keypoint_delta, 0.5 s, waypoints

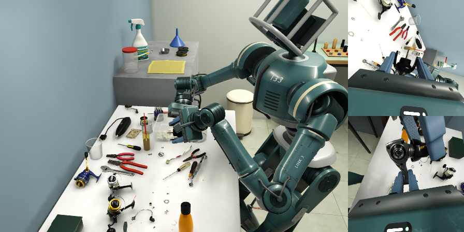R 17 650 1004, -5 68 -73, -94 -28 -20, 13. L -13 604 959, -57 63 53, -15 -72 68, 56. Base. Camera 1609, -1 49 87, 100 2 0

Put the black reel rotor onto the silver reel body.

R495500498490496498514504502 L500500500501507494499493506 B500500500
